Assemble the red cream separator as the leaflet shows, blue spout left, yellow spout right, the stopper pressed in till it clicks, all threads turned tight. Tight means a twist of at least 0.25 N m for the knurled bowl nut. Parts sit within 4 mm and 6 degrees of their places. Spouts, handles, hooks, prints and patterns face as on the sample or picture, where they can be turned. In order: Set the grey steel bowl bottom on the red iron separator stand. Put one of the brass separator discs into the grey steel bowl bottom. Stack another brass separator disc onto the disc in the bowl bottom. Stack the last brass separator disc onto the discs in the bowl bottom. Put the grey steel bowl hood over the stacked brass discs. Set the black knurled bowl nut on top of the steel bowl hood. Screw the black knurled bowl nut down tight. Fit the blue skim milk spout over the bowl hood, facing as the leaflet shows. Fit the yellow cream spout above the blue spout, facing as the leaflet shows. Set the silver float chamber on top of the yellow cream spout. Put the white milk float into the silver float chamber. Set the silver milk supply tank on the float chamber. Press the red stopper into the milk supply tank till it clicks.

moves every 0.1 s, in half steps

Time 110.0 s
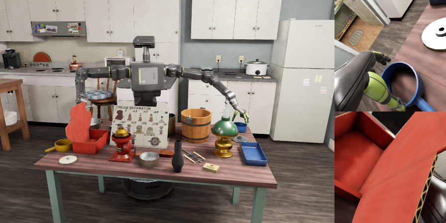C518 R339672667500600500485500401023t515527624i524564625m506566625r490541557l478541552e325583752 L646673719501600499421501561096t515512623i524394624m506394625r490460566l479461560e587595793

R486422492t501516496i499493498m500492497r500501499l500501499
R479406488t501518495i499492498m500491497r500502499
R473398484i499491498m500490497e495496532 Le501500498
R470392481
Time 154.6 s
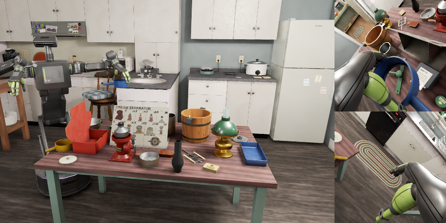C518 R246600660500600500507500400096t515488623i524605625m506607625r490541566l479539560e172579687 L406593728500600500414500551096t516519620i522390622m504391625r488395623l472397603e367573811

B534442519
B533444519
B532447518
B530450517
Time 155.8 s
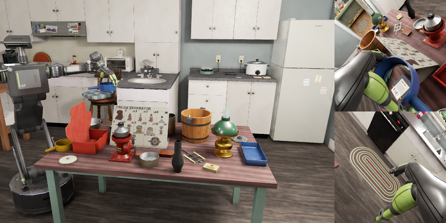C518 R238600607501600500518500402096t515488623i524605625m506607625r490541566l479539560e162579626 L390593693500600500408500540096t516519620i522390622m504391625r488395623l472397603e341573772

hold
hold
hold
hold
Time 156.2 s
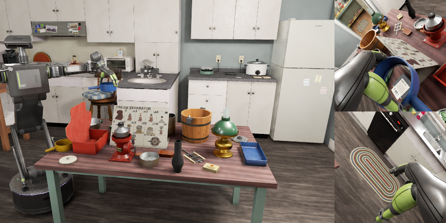C518 R239600608501600499518499402096t515488623i524605625m506607625r490541566l479539560e162579626 L390593695500600500408500540096t516519620i522390622m504391625r488395623l472397603e342573772

hold
B501500500
B506501499
B515503498
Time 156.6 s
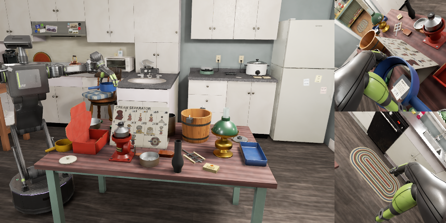C518 R239600607501600500518500402096t515488623i524605625m506607625r490541566l479539560e163579625 L390593693500600500408500540096t516519620i522390622m504391625r488395623l472397603e342573771

B524506498
B532508497
B539509496
B545509495
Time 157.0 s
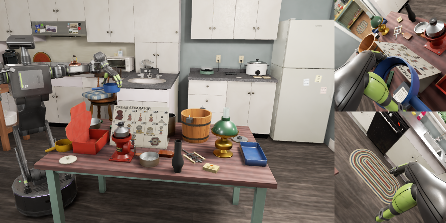C518 R249600599501600500517499402096t515488623i524605625m506607625r490541566l479539560e173579617 L401593684500600500409500541096t516519620i522390622m504391625r488395623l472397603e353573761

B549510495
B552511494
B554512494
B554512494
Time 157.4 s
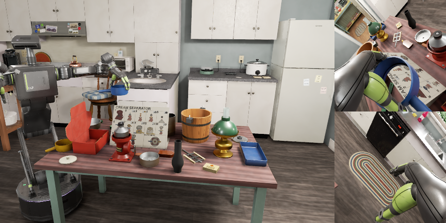C518 R264600584501600500516500401096t515488623i524605625m506607625r490541566l479539560e188579604 L418593666500600500410500543096t516519620i522390622m504391625r488395623l472397603e372573744

B553512494
B550511494
B546510495
B541509496
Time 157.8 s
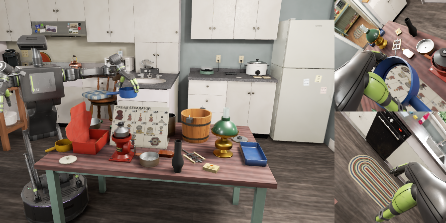C518 R280600569500600500514500401096t515488623i524605625m506607625r490541566l479539560e204579591 L435594648500600500410500544096t516519620i522390622m504391625r488395623l472397603e389573728

B534508497
B527506497
B519504498
B510502499
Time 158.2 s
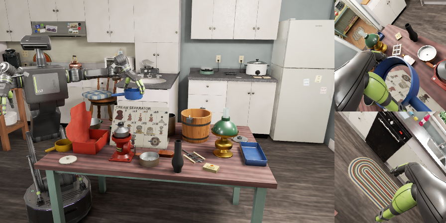C518 R289600561500600500513500401096t515488623i524605625m506607625r490541566l479539560e212579583 L444594639500600500411500545096t516519620i522390622m504391625r488395623l472397603e399573719

hold
hold
hold
hold
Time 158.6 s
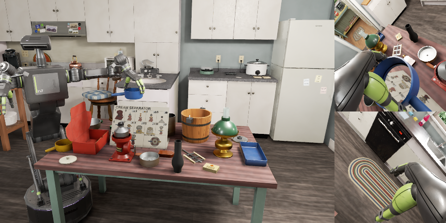C518 R288600561501600499513499401096t515488623i524605625m506607625r490541566l479539560e213579583 L444593639500600500411500545096t516519620i522390622m504391625r488395623l472397603e400573719

hold
hold
hold
hold
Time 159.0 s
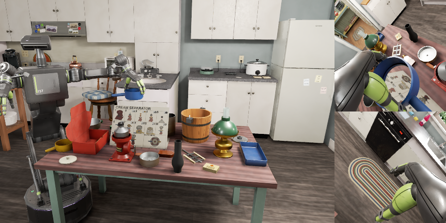C518 R289600560500600500513500401096t515488623i524605625m506607625r490541566l479539560e213579583 L444594638500600500411500545096t516519620i522390622m504391625r488395623l472397603e400573718

hold
hold
L494500492
L489506480500502500500
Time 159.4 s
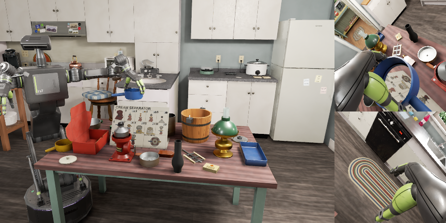C518 R288600561501600500513500401096t515488623i524605625m506607625r490541566l479539560e213579583 L444593638500600500411500545096t516519620i522390622m504391625r488395623l472397603e400573718

L481510465
L472514451500504500500
L466522436501504498500
L460532427501506498500
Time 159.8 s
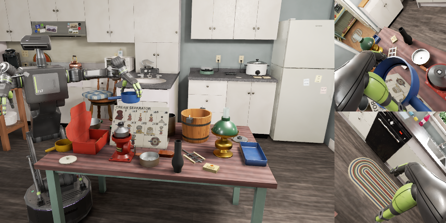C518 R289600561500600500513500401096t515488623i524605625m506607625r490541566l479539560e213579583 L439597627500600500412500547096t516519620i522390622m504391625r488395623l472397603e399574710

L459542424500506500500
L460548428498506499500
L460556435498506499500e486518448
L466560443500506500500
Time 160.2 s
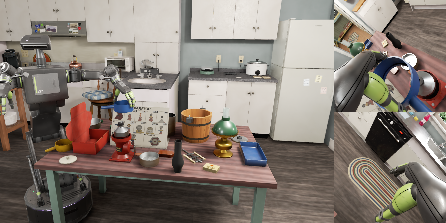C518 R288600560501600500513500401096t515488623i524605625m506607625r490541566l479539560e213579583 L430608611501600500414500551096t516519620i522390622m504391625r488395623l472397603e396578698

L476558460500506500500
L484554475
L493540490498502499500
L496526499498502499500
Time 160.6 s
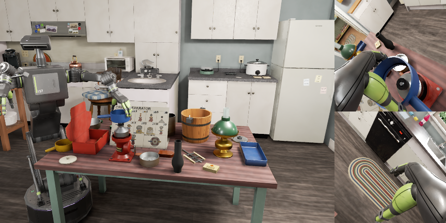C518 R288600560501600500513500401096t515488623i524605625m506607625r490541566l479539560e213579583 L427620604500600500416500554096t516519620i522390622m504391625r488395623l472397603e394583694

L499510504m502513501
hold
hold
L501506504
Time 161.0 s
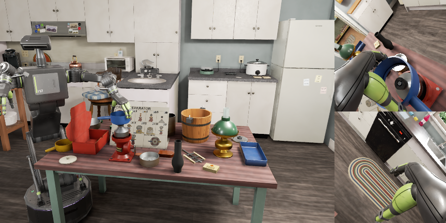C518 R288600560501600500513500401096t515488623i524605625m506607625r490541566l479539560e213579583 L427622604501600500416501554096t516519620i522390622m505391625r488395623l472397603e394584694

L501516504
L501522504502498501500
L501524504
L499532504
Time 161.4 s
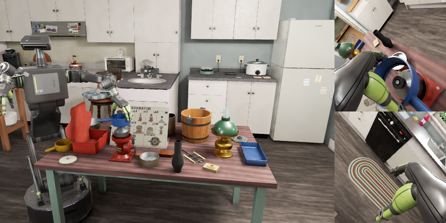C518 R288600560501600500513500401096t515488623i524605625m506607625r490541566l479539560e213579583 L427627604500600501416500554096t516519620i522390622m505391625r488395623l472397603e394586694

L499536504
L499542502
L499546502e497516497
L498546501
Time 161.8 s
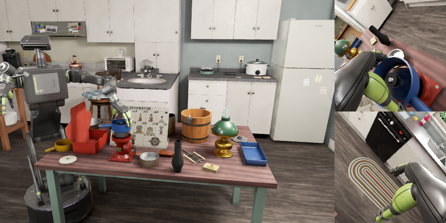C518 R288600560501600500513500401096t515488623i524605625m506607625r490541566l479539560e213579583 L427637604500600501416500554096t516519620i522390622m505391625r488395623l472397603e394590694

L499542504
L499534504
L499524502
L499518502
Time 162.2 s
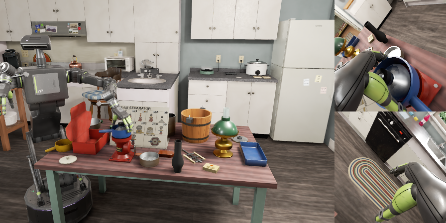C518 R288600560501600500513500401096t515488623i524605625m506607625r490541566l479539560e213579583 L427645604500600501416500554096t516519620i522390622m505391625r488395623l472397603e393594694

L499512502
L498506501
hold
Lt497486503m500512501
hold
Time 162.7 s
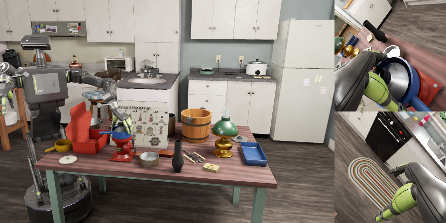C518 R288600560501600500513500401096t515488623i524605625m506607625r490541566l479539560e213579583 L427647604500600500416500554096t516519620i522390622m505391625r488395623l472397603e393595694

R501500502 Lt499489503i499514504m500509501r500505501
R506506510 Lt499497501i500505502m500503501r500502500
R509514519500498500500 L499498502500502500500t500501499i500499499m500499499r500499499l500499500
R517528530 Lt499503498i500497498m501497498r500496498l500497498
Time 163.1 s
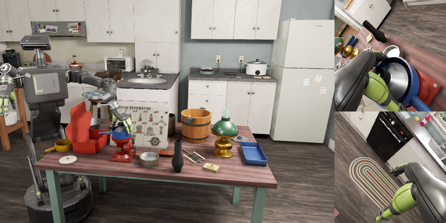C518 R290603563501600500514500401096t515488623i524605625m506607625r490541566l479539560e214580582 L427647604500600501416500554096t517521619i522388620m505390624r488394622l472397603e393595694

R526540541500498500500 Lt497504497i500496497m501495497r500494497l500496497
R535554553500496500500 L499494504t501510493i500488492m500486490r500488493l500485488
R540562563500494500500e533506493 L499492504t501507495i499491494m499489492r500491494
R541568568500494500500e543510494 L499484502t499503497r500492494
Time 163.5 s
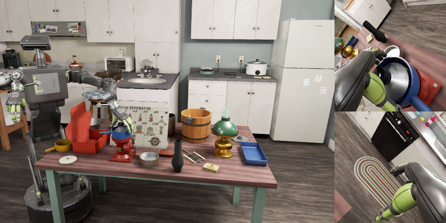C518 R298615574500600500517499401096t515488623i524605625m506607625r490541566l479539560e219583581 L427646604500600501416500554096t517530613i521378614m505378615r488383615l473386595e393595695

R541566568500496500500e552524494 L499472502t499499500i499500500r499494496
R541570570500496500500e559524496 L493452504500504500500
R541566570500494500500e557510495 L486428504500506500500r500497498l499496497
R536568570500494500500e561516498 L471420508500508500500r500499499
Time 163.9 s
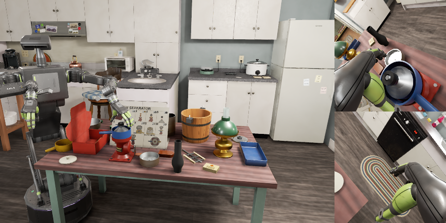C518 R307631589500600500521500402096t515488623i524605625m506607625r490541566l479539560e231587580 L425635605500600501418500557096t515529613i521378614m504377615r488377612l472383593e394591696

R534564572500496500500e570516503 L456408510500510500500l499497497
R533562574501496498500e573518508 L447402512500510500500
R533564574501494498500e574512510 L442408513500508500500m500501500
R531564575500494500500e579516516 L440408512500508500500
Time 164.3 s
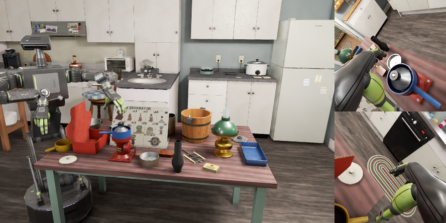C518 R315646605501600499524499403096t515488623i524605625m506607625r490541566l479539560e247590582 L414615607501600500422501562096t515529613i521378614m504378615r487377611l471381591e396583699

R528562577500496500500e583520523 L439410512499510502500
R525562580500496500500e582522527 L437408511501510502500
R524560577500494500500e576530534 L439410512502510501500
R524562577500494500500e578528541 L437410511500510500500
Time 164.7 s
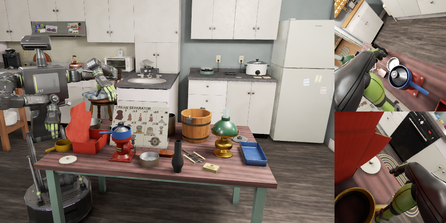C518 R321660622500600499528499404096t515488623i524605625m506607625r490541566l479539560e265596588 L401595610501600500427500568096t515529613i521378614m504378615r487377611l471381591e396574699

R523562575500496500500e573528543 L435410511500510500500
R519556564500496500500e553536540 L435410511500510500500
R514548547501496498500e533536532 L435412511500510500500
R507538527 L433410508499510502500
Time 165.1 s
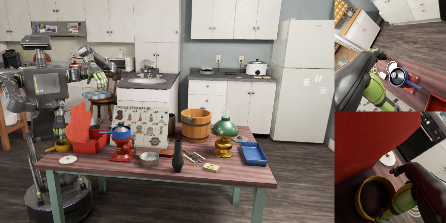C518 R325672635500600499531499405096t515488623i524605625m506607625r490541566l479539560e278603597 L387576613501600500432501573096t515529613i521378614m504378615r487377611l471381591e393564696

R499528510 L431412508500510500500
R498514501 L431412508500508500500e472442482
L431412508500508500500e467428491
L433412510500510500500e463422498
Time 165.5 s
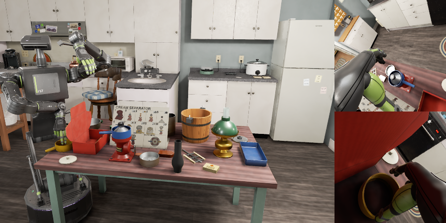C518 R325675635501600499531499405096t515488623i524605625m506607625r490541566l479539560e278606598 L373558614501600499437501578096t515529613i521378614m504378615r487377611l471381591e387551692

L435414511500510500500e458424501
L442424508e458430503
L453438505500502500500e461446499
L466456503e472466496
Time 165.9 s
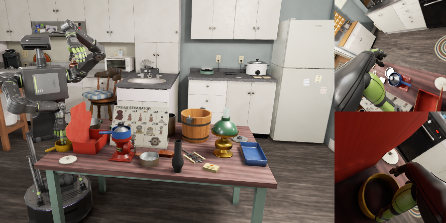C518 R325675635501600499531499405096t515488623i524605625m506607625r490541566l479539560e278606598 L361543616501600500440501580096t515529613i521378614m504378615r487377611l471381591e378536693

L476472504e481478501
L487486503e489486503
hold
hold
hold
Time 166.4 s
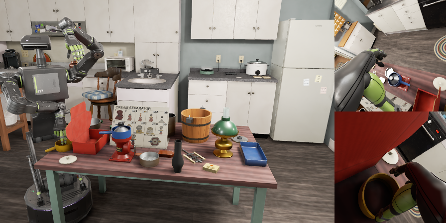C518 R326675635501600499531499405096t515488623i524605625m506607625r490541566l479539560e278606598 L359540616501600500440501580096t515529613i521378614m504378615r487377611l471381591e375533693

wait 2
L496496501
hold
L496498501
hold
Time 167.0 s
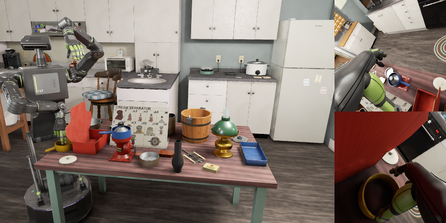C518 R325675635501600499531499405096t515488623i524605625m506607625r490541566l479539560e278606598 L359540616501600500440501580096t515529613i521378614m504378615r487377611l471381591e375533693

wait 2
Rt500496499i499505498m500501499r500500501
Rt499489495i499514493m500508495r499501515l500499505
Rt499482489i498520487m499515490r496523541l499507529
Rt503481486i498520485m498516489r495566544l495541544
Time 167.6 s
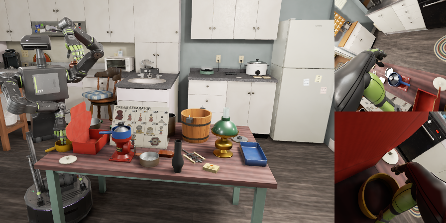C518 R325675635501600499531499405096t514477618i523616619m506614620r489543586l479538570e278606598 L359540616501600500440501580096t515529613i521378614m504378615r487377611l471381591e375533693

Rt503486488i498513488m498515488r496581523l489578523
Rt501493493i499507493m499510492r500560500l491573498
Rt498497497r503526492l495545479
Rr502513493l500516486
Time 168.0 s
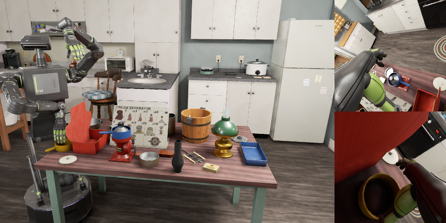C518 R325675635501600499531499405096t516464607i521629607m504629609r487623609l468619591e278606598 L359540616501600500440501580096t515529613i521378614m504378615r487377611l471381591e375533693

R498500501t499504504i500494505m500495504r501500502l503498502
R498506501i500494505r500498503l502498503
R499516502t500504504i500495505m500495505l502496504
R499528502t500505504i500495504m500496504r500495504l501496504
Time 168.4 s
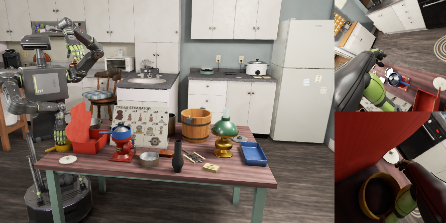C518 R326677635501600499531499405096t515467610i521624612m504625613r488624610l471619590e278607599 L359540616501600500440501580096t515529613i521378614m504378615r487377611l471381591e375533693

R498536501i500494504m500495504
R498530499502498501500t500504502i500493505m500494504r500495504l501496503
R498520499t500503502i500495504m500495504r500495504l501495504
R498510499500500500500i500495503m500495503r500495503l500495504
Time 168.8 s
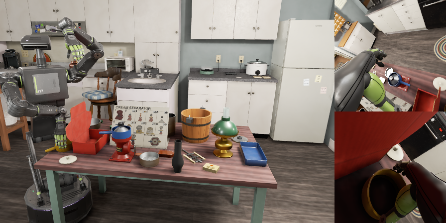C518 R326683635500600500531500405096t515472613i521618617m504619617r488619614l472614595e277610600 L359540616501600500440501580096t515529613i521378614m504378615r487377611l471381591e375533693

Rt500502501i500493504m500495503r500494503l500496504e505498504
Rt500502501m500495503r500494503l500495504
Rt500504503i500495503m500496503r500496503l500495503
R498498501t500505503i501500500m500495503r500496502l500494504
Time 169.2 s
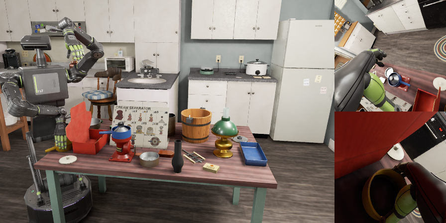C518 R326684635500600500531500405096t515475616i521611621m504613622r488611619l472607600e278610600 L359540616501600500440501580096t515529613i521378614m504378615r487377611l471381591e375533693

Rt500501501m500495503r500496502l500495503
Rt500498498m500495502r500495502l500498502
Rm500495502l500498501
Rt500505502i499497501m500499500l501500500
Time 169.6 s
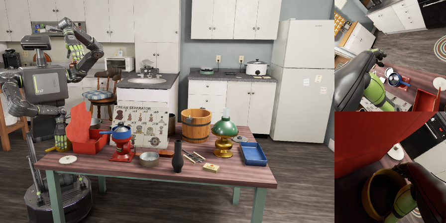C518 R326684635500600500531500405096t515475616i522612621m504608625r488606622l472603603e278610600 L359540616501600500440501580096t515529613i521378614m504378615r487377611l471381591e375533693

Rt500517507i499492503m500498500l500501500
Rt500526508i499488504m500495500
Rt500525506i500486504m500491501r500496501
Rt499520504m500489501r500493502
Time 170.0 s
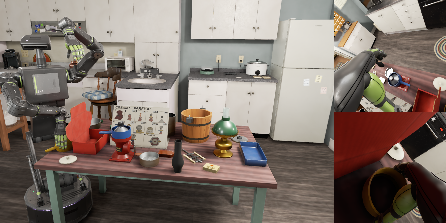C518 R326684635500600500531500405096t516483621i521612621m504611624r488607621l472603603e278610600 L359540616501600500440501580096t515529613i521378614m504378615r487377611l471381591e375533693

R499500498i499483505m500487502r500494502
R500490500t497517503
R498474499r501493502
R499450498
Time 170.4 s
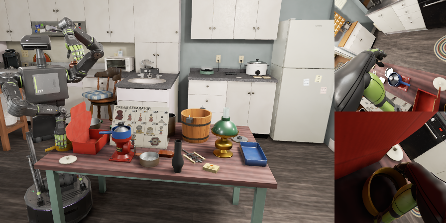C518 R325681635500600500531500405096t517484621i521612620m503611624r487607621l472603603e278609599 L359541616501600500440501580096t515529613i521378614m504378615r487377611l471381591e375533693

R497430489498498499500t495517503e495458480
R492418471500496500500e481440465
R487412451500494500500e462430456
R484414437500492500500t495516503i500483505m501486502r501492502e447430454
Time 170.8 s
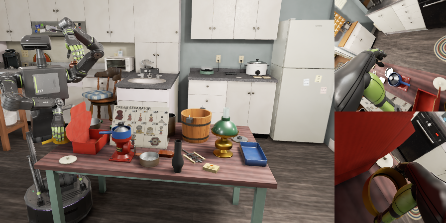C518 R324665629500600500534500406096t516484621i521612620m503611624r487608621l472603603e273597592 L359540616501600500440501580096t515529613i521378614m504378615r487377611l471381591e375533693

R485418429500492500500e434430454
R484422425500492500500e426432460
R486424425500494500500
R490424424500494500500t495516502
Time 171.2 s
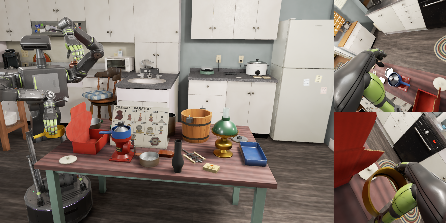C518 R321647613500600500539500408096t515483621i522611621m504611624r488607621l472603603e258583584 L359540616501600500440501580096t515529613i521378614m504378615r487377611l471381591e375533693

R497424422500492500500
R503424422500492500500
R508426421500494500500e447456496
R512428422498494499500t495514502e457462498
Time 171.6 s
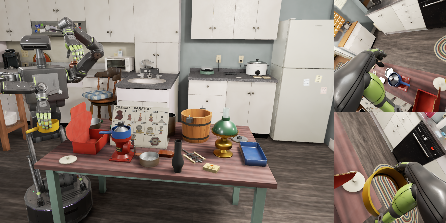C518 R322631595500600500544500410096t515484621i522612621m504611624r487608621l472603603e243572581 L359540616501600500440501580096t515529613i521378614m504378615r487377611l471381591e375533693

R517428424498492499500e468468501
R517438434e481474503
R514446444500496500500
R511462461t496513502i499483505m501486502r501491502
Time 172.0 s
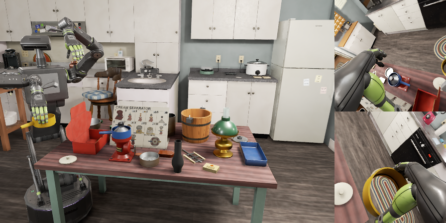C518 R325618580500600500549500413096t514484621i522611621m504611624r488607621l472603603e238566581 L359540616501600500440501580096t515529613i521378614m504378615r487377611l471381591e375533693

R505476476
R503486490
hold
R499498504498500499500
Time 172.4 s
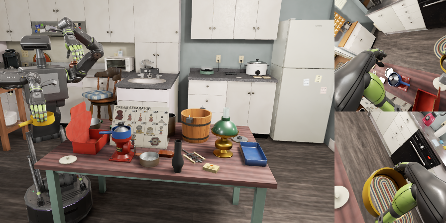C518 R326615576500600500549500413096t514483620i522611621m504610624r488607622l472603603e238566582 L359540616501600500440501580096t515529613i521378614m504378615r487377611l471381591e375533693

hold
hold
R499498502t497513503
B500497503
